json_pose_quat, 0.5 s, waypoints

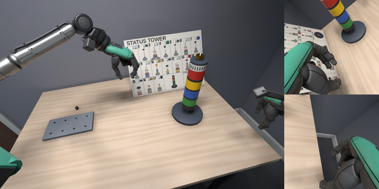R 597 -200 849, 0 0 -100, 100 1 0, 40, tips 15 9 124, 15 84 125, 6 44 74, -10 40 66, -21 39 60. L 530 298 972, 1 0 -100, -61 79 -1, 30, tips 15 -24 125, 23 -69 125, 6 -69 125, -10 -41 66, -21 -39 59. Base. Head 25 33. Camera 155 37 1263, 66 35 -66, 41 -91 -7
{"right": {"position": [0.597, -0.200, 0.849], "rotation": [0.000, -0.704, -0.710, -0.001], "gripper": 0.040, "thumb": [0.015, 0.009, 0.124], "index": [0.015, 0.084, 0.125], "middle": [0.006, 0.044, 0.074], "ring": [-0.010, 0.040, 0.066], "little": [-0.021, 0.039, 0.060]}, "left": {"position": [0.530, 0.298, 0.972], "rotation": [0.006, -0.320, 0.947, -0.001], "gripper": 0.030, "thumb": [0.015, -0.024, 0.125], "index": [0.023, -0.069, 0.125], "middle": [0.006, -0.069, 0.125], "ring": [-0.010, -0.041, 0.066], "little": [-0.021, -0.039, 0.059]}, "base": [0.000, 0.000, 0.000], "head": [0.430, 0.572]}

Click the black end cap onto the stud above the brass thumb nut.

{"right": {"position": [0.597, -0.199, 0.849], "thumb": [0.014, 0.008, 0.124], "ring": [-0.010, 0.041, 0.065], "little": [-0.021, 0.040, 0.059]}, "left": {"position": [0.473, 0.472, 0.875], "rotation": [0.003, -0.409, 0.912, 0.005], "gripper": 0.029, "index": [0.024, -0.069, 0.126], "little": [-0.022, -0.039, 0.059]}}
